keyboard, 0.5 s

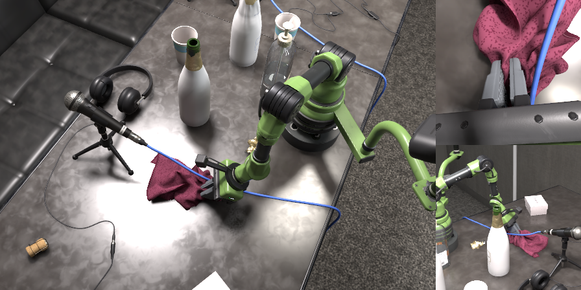R 12 1000 458, -62 79 -1, -2 -1 100, 8. Camera 1766, 3 86 51, 100 -4 0

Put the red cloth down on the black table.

> d56 r1 s41 q5 l1 x4
